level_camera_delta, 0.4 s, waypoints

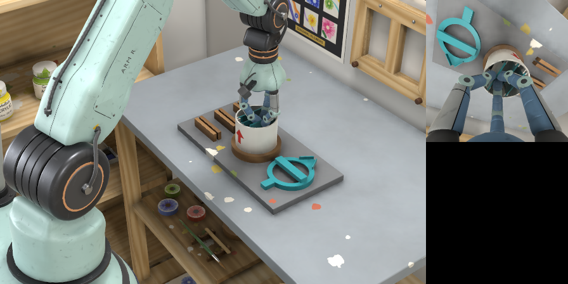R 86 833 1223, 0 100 -1, -54 0 84, 1, tips 0 -10 147, 6 4 146, -6 5 146. Base. Camera 1762, -1 59 81, 100 2 0

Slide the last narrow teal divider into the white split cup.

R499502501500500500508t500496500i504502500m496502500 B499500500
